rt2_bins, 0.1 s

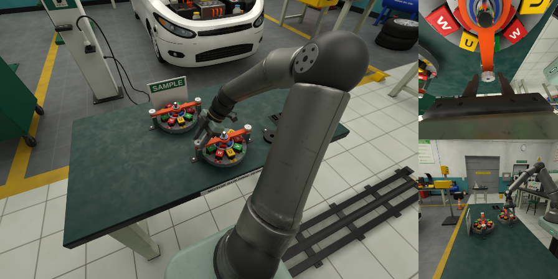R 455 -34 111, -3 56 -83, -100 -5 0, 43. Camera 4 118 671, 60 -26 -76, -40 -91 0

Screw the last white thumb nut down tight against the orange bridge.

0 128 128 127 118 128 128 155
